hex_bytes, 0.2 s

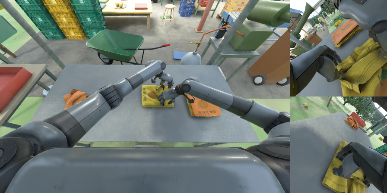R 148 606 323, 0 100 0, -100 0 0, 29, tips 17 24 123, 26 70 124, 6 70 124, -15 69 121. L 166 607 474, 9 100 0, -100 9 0, 29, tips 17 -24 123, 26 -70 124, 6 -69 124, -15 -69 121. Base. Head 0 58. Camera 649, 0 85 53, 100 0 0

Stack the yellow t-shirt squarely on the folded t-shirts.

8007397F6836800800B448008008008008008008008008008008008008007577FF8968017FFB4F800800800800800800800800800800800800800800800800800
